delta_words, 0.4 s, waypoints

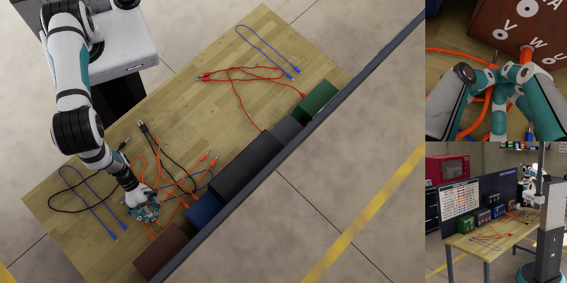R -174 1294 114, 46 58 -68, -89 25 -39, 3, tips 0 -7 144, 9 -3 144, 4 6 143, -4 13 146, -15 -10 144. Base. Camera 1351, 4 95 31, 100 -4 0

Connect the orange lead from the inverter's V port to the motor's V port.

R right 7 down 1 near 5 tipnear 5 ccw 1 tipright 5 close 3t500511492i482506487m490486488r509480486l515510489 B500500500
